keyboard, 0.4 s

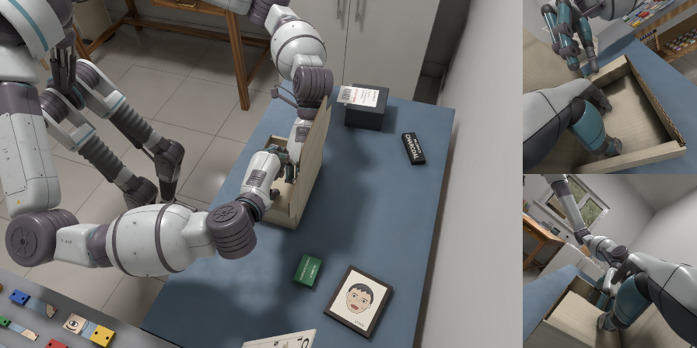R -20 751 606, 35 76 54, 27 -64 72, 50, tips 21 11 154, 21 109 155, 9 54 93. L 30 858 684, 0 100 -1, 22 0 98, 67, tips 21 -15 153, 30 -102 155, 6 -101 154. Base. Camera 881, -6 78 63, 100 8 0

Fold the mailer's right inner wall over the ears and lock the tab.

R> a8 r18 s19 k1 x1 index 0 -4 0 L> x16 thumb 0 -1 0 index 1 2 0 middle -1 1 1
